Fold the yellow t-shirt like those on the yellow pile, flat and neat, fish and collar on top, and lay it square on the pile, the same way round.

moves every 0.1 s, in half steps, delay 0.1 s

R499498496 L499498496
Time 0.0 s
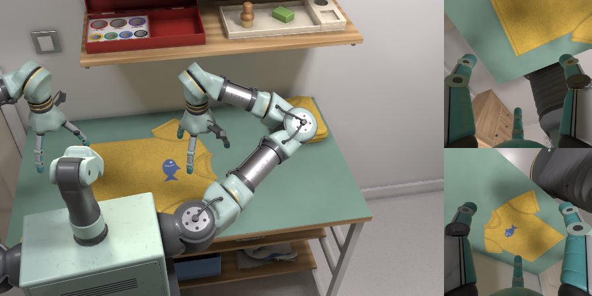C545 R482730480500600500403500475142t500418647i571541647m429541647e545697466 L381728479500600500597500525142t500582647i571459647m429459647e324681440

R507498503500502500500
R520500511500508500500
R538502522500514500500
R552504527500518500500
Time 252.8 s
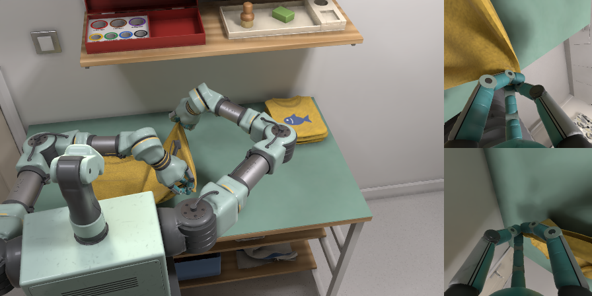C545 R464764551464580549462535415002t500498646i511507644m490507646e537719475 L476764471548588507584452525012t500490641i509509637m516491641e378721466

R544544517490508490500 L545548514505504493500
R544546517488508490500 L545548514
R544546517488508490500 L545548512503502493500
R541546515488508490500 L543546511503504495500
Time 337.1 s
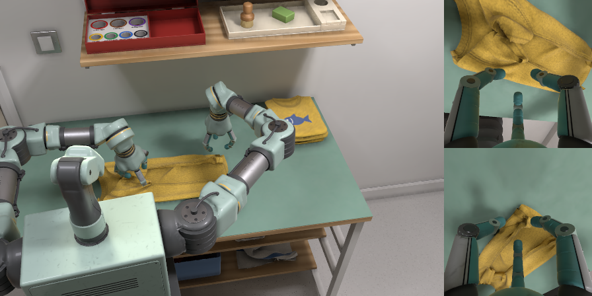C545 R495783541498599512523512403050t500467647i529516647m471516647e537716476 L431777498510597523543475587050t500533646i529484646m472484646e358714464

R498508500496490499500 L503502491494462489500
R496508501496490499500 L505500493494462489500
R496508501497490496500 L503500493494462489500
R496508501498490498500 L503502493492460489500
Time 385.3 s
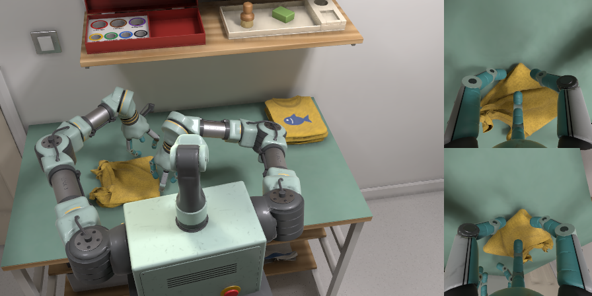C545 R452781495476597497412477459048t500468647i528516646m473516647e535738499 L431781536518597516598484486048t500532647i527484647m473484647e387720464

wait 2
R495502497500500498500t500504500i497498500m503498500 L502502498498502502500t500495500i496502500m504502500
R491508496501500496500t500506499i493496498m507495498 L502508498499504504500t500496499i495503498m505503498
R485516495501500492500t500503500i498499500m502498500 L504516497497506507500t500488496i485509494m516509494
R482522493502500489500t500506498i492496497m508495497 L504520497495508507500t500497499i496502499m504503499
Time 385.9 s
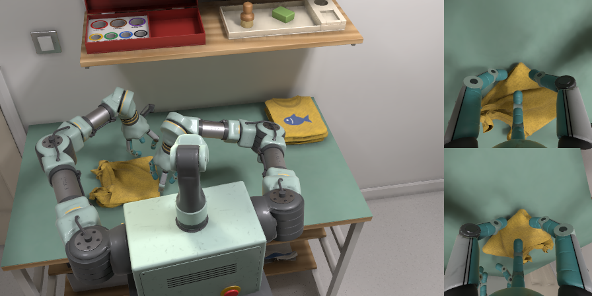C545 R451782495477597496412477459042t500471646i525514646m475514646e533738499 L431782536517597516598485485041t500529647i525486646m475486647e388720464

R478526492502500487500t500499501i501501501m498501501 L506524497493510507500t500492497i491505496m510506496
R478528492502500487500t500498501 L506528497494510509500t500504502i506496503m493496503
R482530493502500487500 L506530497496510509500
R485530495502500489500 L506530497495508507500
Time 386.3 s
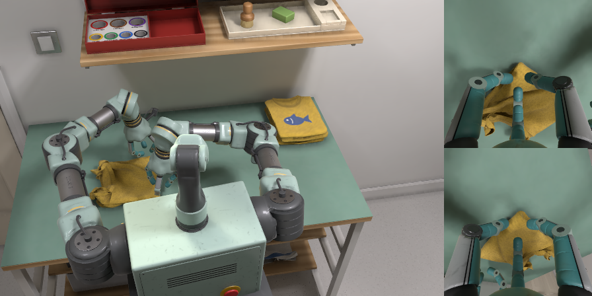C545 R448786494483599497410484459038t500473646i523513646m477513646e527738499 L431786536514598511597488481023t500522644i516491643m484491644e391721466

R491530496 L504530499495506507500m497498501
R493530495501500494500 L504530499
R497530496 L504530499497502505500
R497528496501500496500 L504528497499502504500
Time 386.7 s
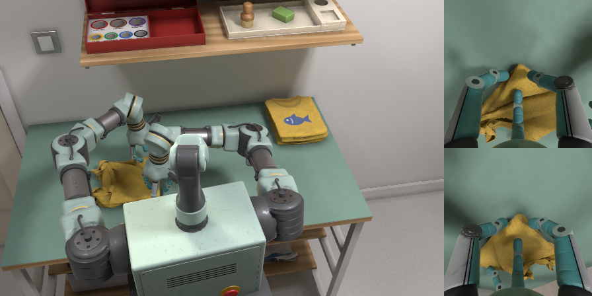C545 R446792493489599498410489459041t500472647i524514646m475514647e522739498 L432792536510599508597492477037t500527646i523487646m477487646e396723468

R498524498 L504524497499502504500
R498522498502500498500 L504520497
R500518498 L502516498
R500514498 L502514498
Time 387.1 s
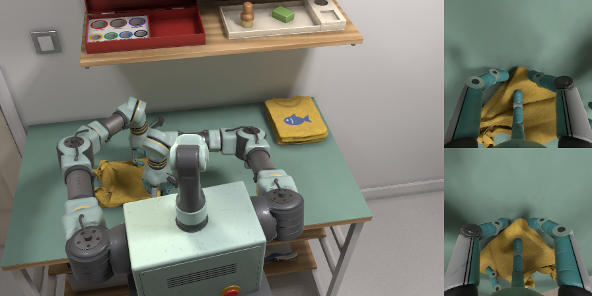C545 R445797493491600499409491459041t500472647i524514646m475514647e521741497 L432797536508599507597494476037t500527646i523487646m477487646e398726468

hold
hold
hold
hold
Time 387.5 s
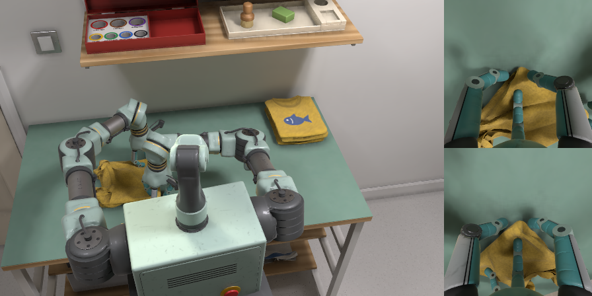C545 R445799493491600499409491459041t500472647i524514646m475514646e520743497 L432798536508599507597494476037t500527646i523487646m477487646e399727468

Rm500501500 Lm498499501
R502500498
Lt500500501m498499502
L501502496500500500500
R500500498
L501502496
hold
R500500498 L502500498m497498501
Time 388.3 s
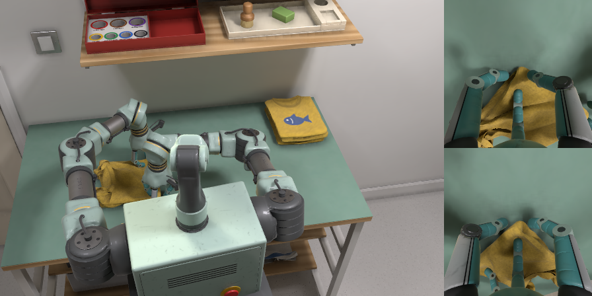C545 R445799493491600499409491459041t500472647i524514646m475514646e520743497 L432798536508599507597494476037t500527647i523487646m478487646e399727468

Rm500501501
Lt500500499
R502500500 L501502496m497498501
Rm499501501
Lt500501500
hold
R500500498m499501500
hold
Rt500506500i496498500m504498500 Lt500496500i497502500m503502500
hold
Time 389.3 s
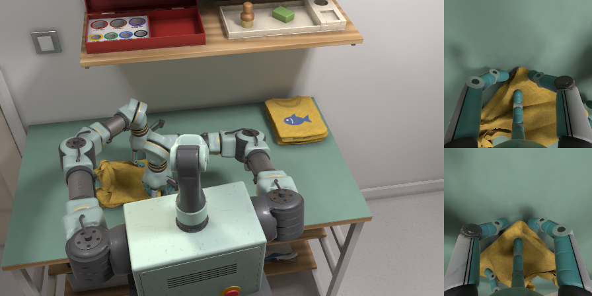C545 R445800493491600499409491459040t500472647i524514646m476514646e520743497 L432798536508599507597494476037t500527646i523487646m477487646e399727468

Rt500506500i496498500m504498500 Lt500496500i496502500m503502500
Rt500506500i496498500m505497500 Lt500496500i496502500m503502500
Rt500505500i496498500 Lt500496500i496502500m503502500
Rt500506500i496497500m505497500 Lt500496500i496502500m503502500
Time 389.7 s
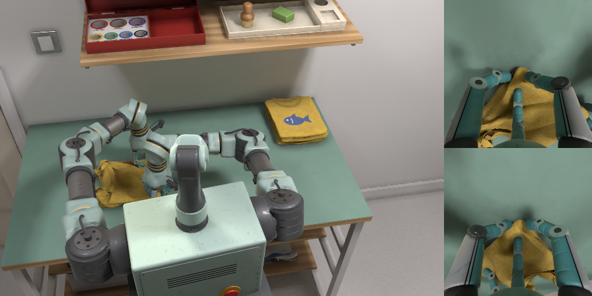C545 R445799493491600499409491459029t500480647i519511646m479512647e520743497 L432798536508599507597494476028t500522646i518489646m480489646e399727468

Rt500506499i496497500m506497499 Lt500496500i496502500m503502500
Rt500506499i496497500 L502502498t500496500i496502500m503502500
R504502497t500505500i496498500m506497499 Lt500496500i496503500m503502500
Rt500505500i496498500 Lt500496500i496503500m503502500
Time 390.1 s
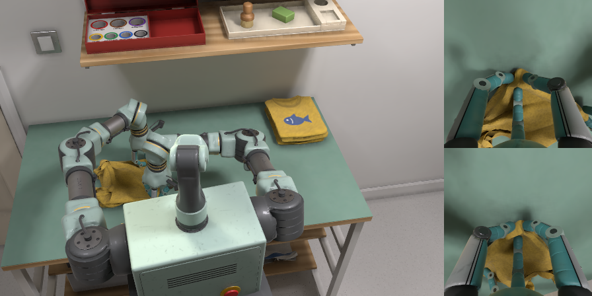C545 R445799493491600499409491459019t500486646i515508647m482511647e520743497 L432799536508599507597494476020t500517646i514491646m482490646e399727468

Rt500505500i496497500m505497500 Lt500495500i496503500m504502500
Rt500506500i495497500m501499500 Lt500495500i495503500m501501500
Rt500507499i495497499m501499499 Lt500495500i495503500m499500500
Rt500508499i494497499 Lt500494499i494503499
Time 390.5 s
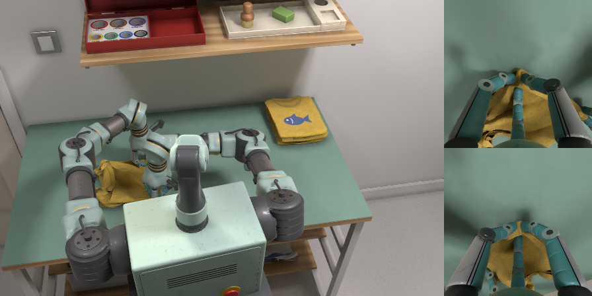C545 R445799493491600499409491459014t500490648i511507648m482511648e520743497 L432798536508599507597494476014t500513647i511494647m483490647e399727468

Rt500503498i494496499 Lt500493499i494504499
R502500498t500502498i494495499 Lt500495499i494504499
Rt500510496i491494495m508494497 Lt500499499i493505499
Rt500520490i480488485m520488489 Lt500488494i486509491m512507495
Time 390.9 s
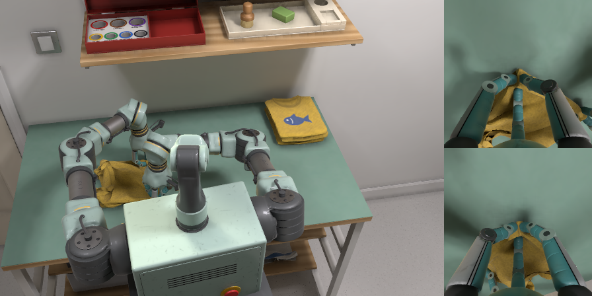C545 R445799493491600499409491459012t500491648i509506649m482512647e520743497 L432798536508599507597494476012t500511648i508494649m482490646e399727468

R502502498t500528483i471482475m529482480 Lt500478488i475515480m523513487
Rt500528480i469479471m529482478 L501500496t500471481i468520469m530517478
Rm526483480 Lm524514482
Rt500527481i470478472 L499500496t500473482i469521471
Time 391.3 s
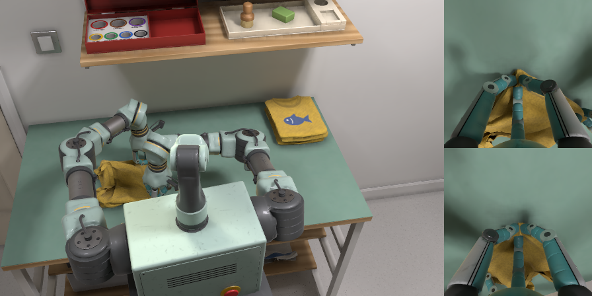C545 R445800494491600499409491459005t500494647i507509647m488508645e520743497 L432799536508599507597494476003t500509647i505494648m490494643e399727468

L500500498
hold
L502500498
R500502498
hold
L502502498
R501500496
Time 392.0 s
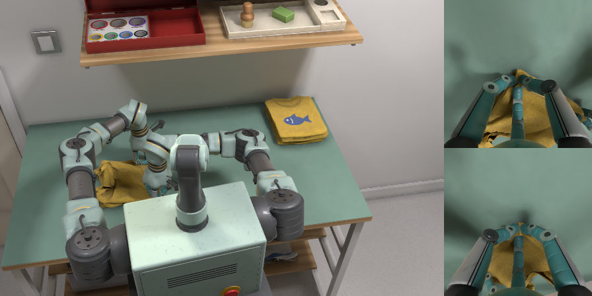C545 R445800494491600499409491459005t500494647i507509647m488508645e520743497 L432799536508599507597494476003t500509647i505494648m490494643e399727468

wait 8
R502502498 L499502496
hold
hold
hold
hold
R502500498
hold
hold
hold
hold
hold
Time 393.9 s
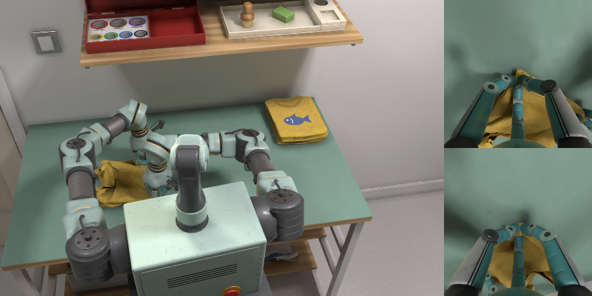C545 R445800493491600499409491459005t500494647i507509647m488508645e520743497 L432799536508599507597494476003t500509647i506494648m490494643e399727468

R499502496
hold
hold
R502500498
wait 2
R501496496 L500496498
R499490496 L499490496502500500500
R499484496500500502500 L497484496504500499500
R497478494503500504500 L497480496506500497500
R499472494 L495474497508500497500
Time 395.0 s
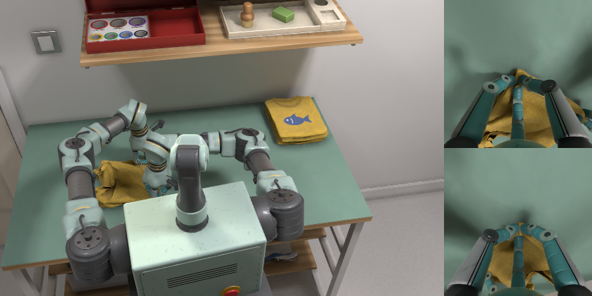C545 R445799493491600499409491459005t500494647i507509647m488508645e520743497 L432798536508599508597494476003t500509647i506494648m490494643e398727468

R499470494503500504500 L497470496508502497500
R499468496503500504500 L497468496508502497500
R497468496503500504500 L495470497506502497500
R497470496503500504500 L495472497506500497500
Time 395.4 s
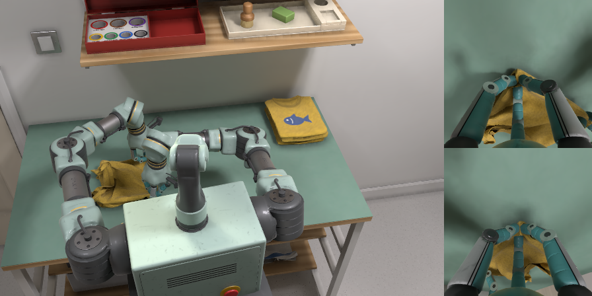C545 R444794493489599500410490459005t500494647i507509647m488508645e521740497 L432794536510599512597493475003t500509647i506494648m490494643e394725467

R497472494503500504500 L495474497506500497500
R499476494 L497476496506500497500
R499480496 L499480496
R502486498502500502500 L500488498504500497500
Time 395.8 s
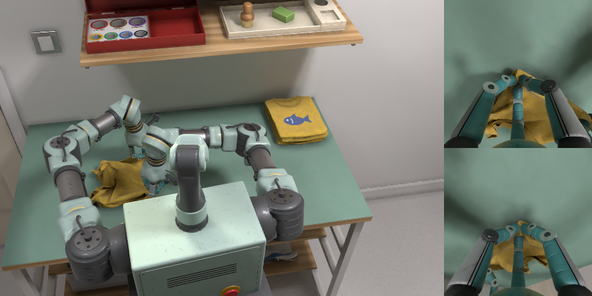C545 R444790492487599502410489458005t500494647i507509647m488508645e521738498 L431790536512598515596492475003t500509647i506494648m490494643e390723465

L500494498
R502496498
hold
hold
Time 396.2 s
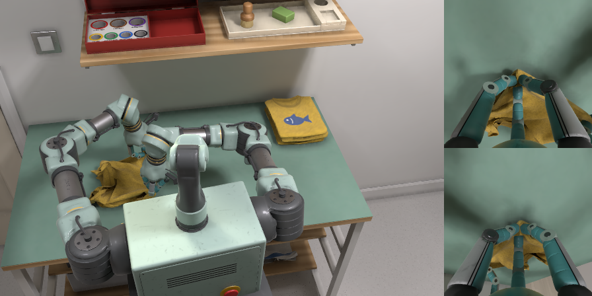C545 R444789492486599503410489458005t500494647i507509647m488508645e521737498 L431789536513598516596491475003t500509647i506494648m490494643e389722465

R499494496 L501492496
R499488494500500502500 L499486494504500499500
R497482492 L496480491506500499500
R496480491 L494478491508500497500
R496478491500500502500 L494478489508500497500
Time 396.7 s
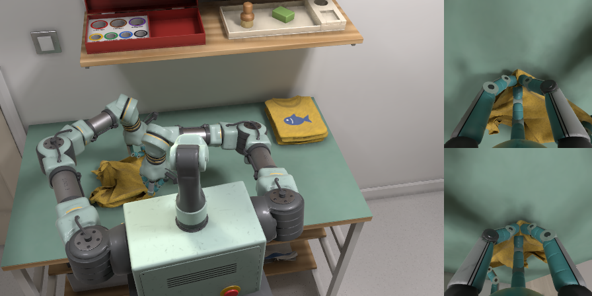C545 R443787492485599503410488458005t500494647i507509647m488508645e521737498 L430787535514597518596491474003t500509647i506494648m490494643e387722464

R496476491501500504500 L494476489508500497500
R496474491501498504500 L492474487508500497500
R496472491501498504500 L492472487509500496500
R496470489503498504500 L492472487509500496500
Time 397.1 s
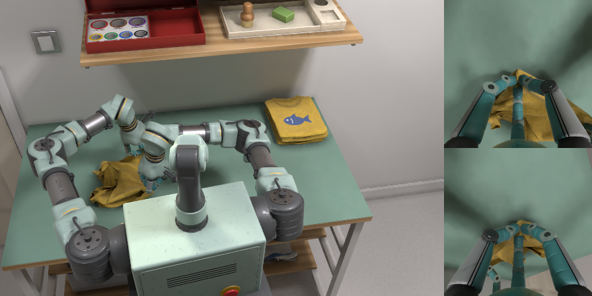C545 R442783491483599503410486458005t500494647i507509647m488508645e520735499 L429783533516596522596490474003t500509647i506494648m490494643e382721461

R496468489503498504500 L491470485509500496500
R498468488503498504500 L491468485509498494500
R498466488503496504500 L493466483509498494500
R500466488503496506500 L491466483509498494500
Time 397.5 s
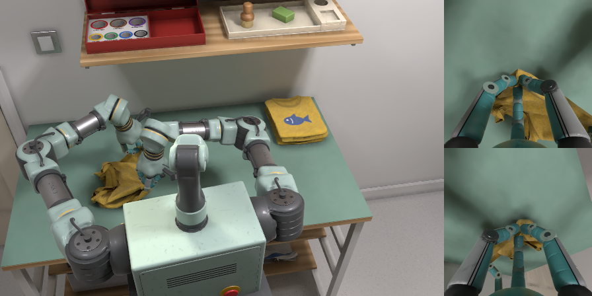C545 R441779489482598504411485457005t500494647i507509647m488508645e520733499 L427779532518595527596489474003t500509647i506494648m490494643e377719458

R500462488505494505500 L491464483509498494500
R501462486505494505500 L491462483509498494500
R501460486505494505500 L493462483509496494500
R503460485505494505500 L494462481509496494500
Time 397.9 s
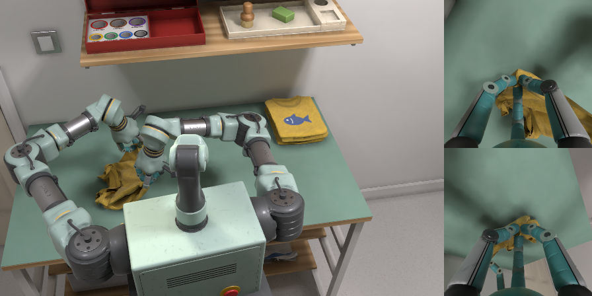C545 R441772487478597506413484453005t500494647i507509647m488508645e520729500 L425772529521592533596487474003t500509647i506494648m490494643e371718453

R506460487505494507500 L494460481509496492500
R508460486507492507500 L496458480509496492500
R509458484507492507500 L496458480509496492500
R511456484509490504500 L496458478506494491500
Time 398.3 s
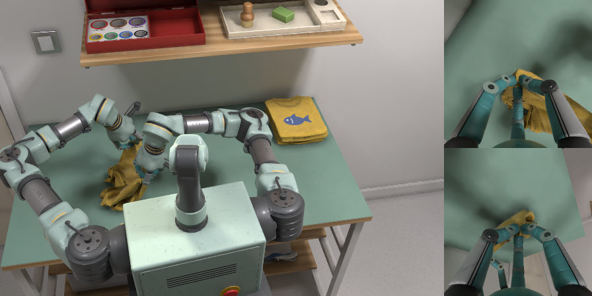C545 R441766485474596509416482449005t500494647i506509647m488508645e521726500 L424766526524589539596484476003t500509647i506494648m491494643e366717449

R515454481509488506500 L496454476506494491500
R517452481509486506500 L495452472504492489500
R521450480511484506500 L497450470504490489500
R523450482513482506500 L494450469504488487500
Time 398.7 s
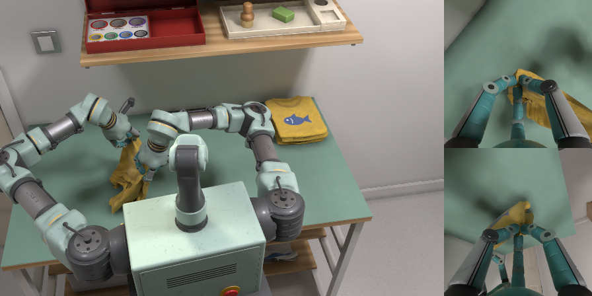C545 R443758482470595512420482442005t500494647i506509647m488508645e522721501 L423758522528586543596480479003t500509647i506494648m491494643e362715445

R523450482515480505500 L494450467502486487500
R523450484517478505500 L492450467501484486500
R524452486517478505500 L494452467499484484500
R526454487519476505500 L494454467499482484500
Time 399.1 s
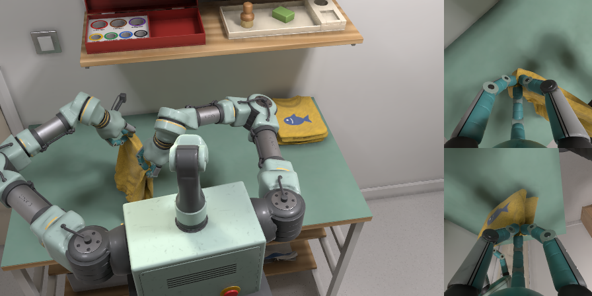C545 R446750480466592517429486431005t500494647i506509647m488508645e525715502 L422750517531583547595472487003t500509647i506494648m491494643e357713439

R527456489519476505500 L492456469499482484500m522513484
R527458493521474502500 L493458471499482484500
R526462499521474502500 L493464473497482484500
R525468504520474500500 L494468477497480484500
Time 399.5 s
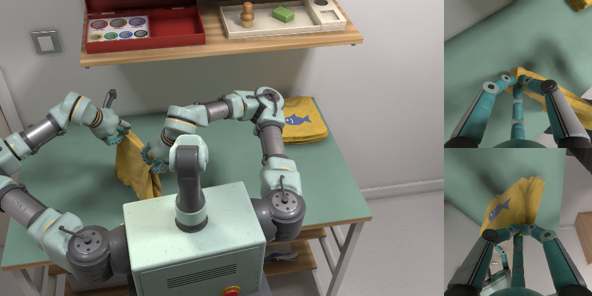C545 R450743479461589522440493420005t500495647i506509647m488507645e530708502 L420743512534580550593463498003t500509647i506494648m491494643e354712434

R526474510520474500500 L494472481495480485500
R526476512520474498500 L497474482497480484500
R529478515522474498500 L501476484495480483500
R531478517522474498500i472477473 L505478483495480483500
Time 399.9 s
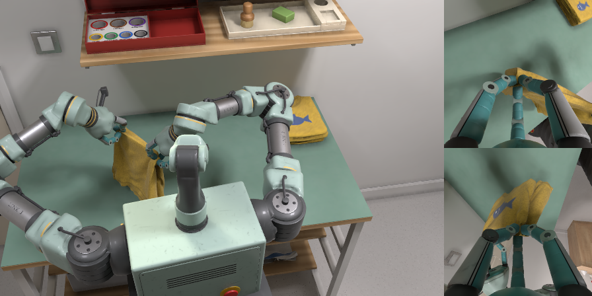C545 R454738480457586526453504412005t500495647i505510647m487507645e536704501 L419738509535578552588454509003t500509647i506494648m491494643e351712431

R536478520524474498500 L509478482495480483500
R540480521524474498500 L513480481495478483500
R543482523524474498500 L517480483493478483500
R543484523524472496500 L519482482493478483500
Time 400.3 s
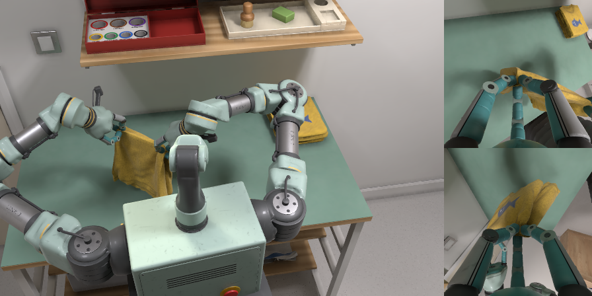C545 R460735484454583531468517407005t500495647i505510647m487506645e545701500 L420735506537576554581445522003t500509647i506494648m491494643e350712429

R543482525524472496500 L523484482493478483500
R543484527525474493500 L525484481493478481500
R543486527525474493500 L527486483493478481500
R543488527525476493500 L529486483493478481500
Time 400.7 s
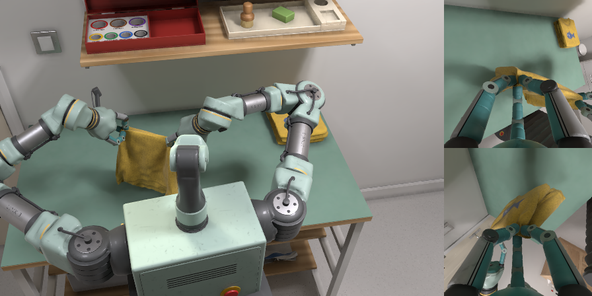C545 R467732489451580535484531406005t500495647i504510647m487506645e556700498 L424732503537574556571439535003t500509647i506494648m491494642e351712429

R541490527523476494500 L529488483491480483500
R541490527523476492500 L532490484491480483500
R539490525523476492500 L530490485491480485500
R537492526521478492500 L532490484493480485500
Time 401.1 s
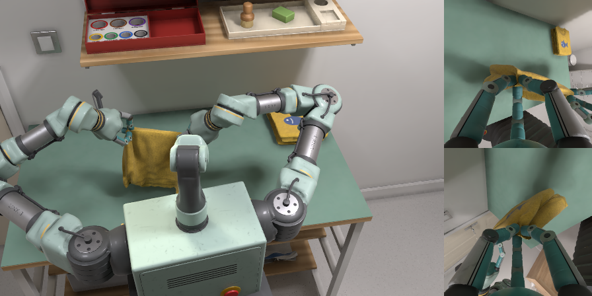C545 R474731494449577539499544410005t500495647i504510646m487506645e567701495 L429731501538573556559434546003t500509647i506494648m491494642e352712431

R533494525521480492500 L530492485493482485500
R531494525519482493500i474477474 L530494486493484485500
R529494523519482493500 L527496489493484485500
R526496522517484495500 L527496489494484487500
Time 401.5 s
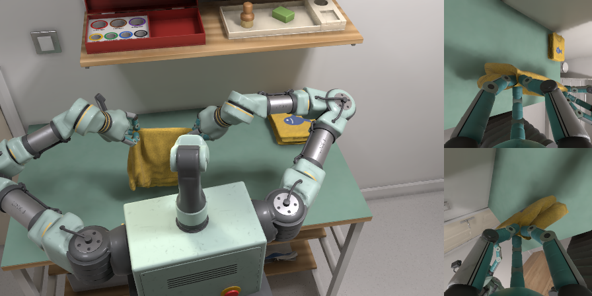C545 R480730499447574541512555417005t500495647i503510646m486505644e576702491 L434730499538572557548431555003t500509647i506494648m491494642e354713434

R524498518515484495500 L525496490494486489500
R521498517513486496500 L523496490494488491500
R517496513513488496500 L521496490494490491500
R512496508 L513496492497492494500
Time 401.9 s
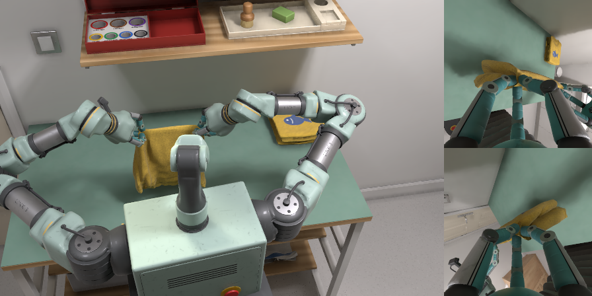C545 R484730503446572543521561424005t500495647i503510646m486505644e583703487 L438730497538572558538430561003t500509647i506494648m492494642e356713437

hold
hold
L500498498
R500498498
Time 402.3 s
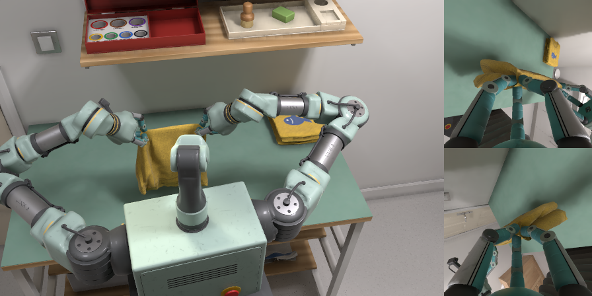C545 R485730504445571544523563426005t500495647i503510646m486505644e584704486 L439729497538572558535430563003t500509647i506494648m492494642e357713438

hold
hold
hold
hold
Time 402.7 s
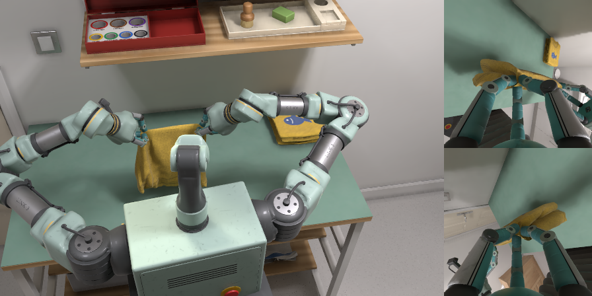C545 R485730504445571544523563426005t500495647i503510646m486505644e584704486 L439730497538572558535430563003t500509647i506494648m492494642e357713438

hold
hold
hold
hold
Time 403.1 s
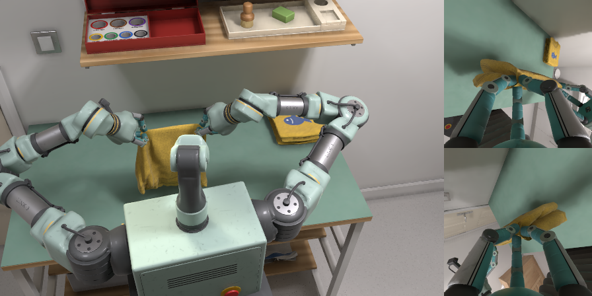C545 R485730504445571544523563426005t500495647i503510646m486505644e584704486 L439730497538572558535430563003t500509647i506494648m492494642e357713438

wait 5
B500496499
B499488498
B499479497
R510498498500500500500 B498471496
B498462495
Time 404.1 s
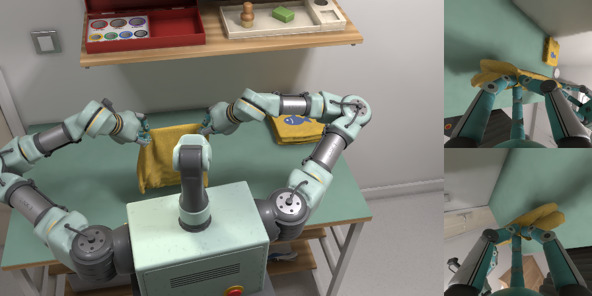C545 R488730504446572544523563426005t500495647i503510646m486505644e589704487 L443730498539571558535430562003t500509647i506494648m492494642e361713440

B497455494
B497448493
B496443492
B496437492
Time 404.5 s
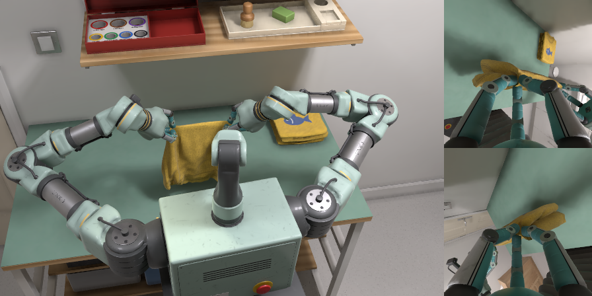C545 R509730508447572545522563426005t500495647i503510646m486505644e608704488 L463730502540572558536430562003t500509647i506494648m492494642e380713446

B496434491
B495430490
B495429490
B495428490
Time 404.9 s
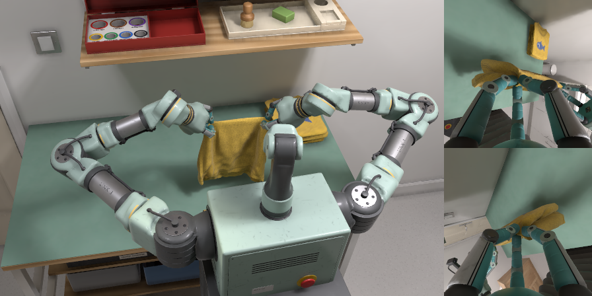C545 R538730512448572546520563425005t500495647i503510646m486505644e637703490 L493730508541572556538430561003t500509647i506494648m492494642e408713453

R502496498 B495429490
B495430490
B496432491
B496436491
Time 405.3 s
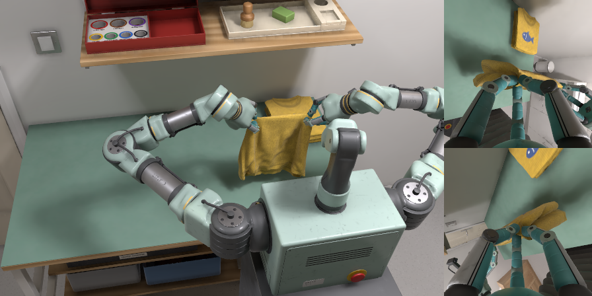C545 R571730516449572548518563425005t500495647i503510646m486505644e669703491 L525730513542572555540430560003t500509647i506494648m492494642e438713461

B496441492
B497447493
B497454494
B498461494
